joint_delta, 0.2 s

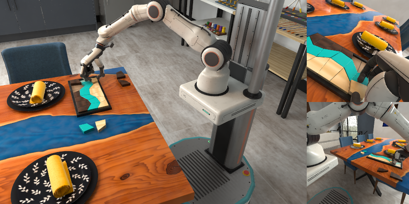R joints 65 57 66 -114 -69 116, 486 -549 30, 2 25 -97, 100 -7 0, 16, tips 25 40 155, 24 91 157, 9 64 89, -15 61 79, -31 59 72. Torso joints 504. Base. Camera 897 762 798, -44 -69 -57, -84 54 0

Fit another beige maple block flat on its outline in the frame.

R499502499500502498485t500507497i501492497m500500500r500501500l501500500 B500500500
